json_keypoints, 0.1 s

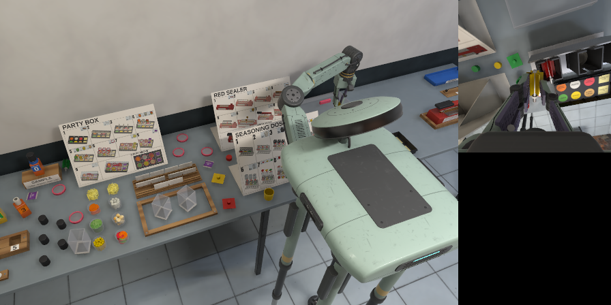R 653 -373 1016, -1 1 -100, -24 -97 -1, 18. Base. Camera -474 600 2107, 65 -24 -72, -34 -94 0
{"arm": {"points": [654.0, -375.0, 1135.8, 657.5, -354.8, 1016.0, 648.5, -392.0, 1015.6]}, "base": [0.0, 0.0, 0.000]}

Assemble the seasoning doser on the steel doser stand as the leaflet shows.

{"arm": {"points": [655.0, -428.5, 1137.4, 657.5, -409.8, 1017.5, 652.5, -445.8, 1017.3]}, "base": [0.0, 0.1, 0.000]}
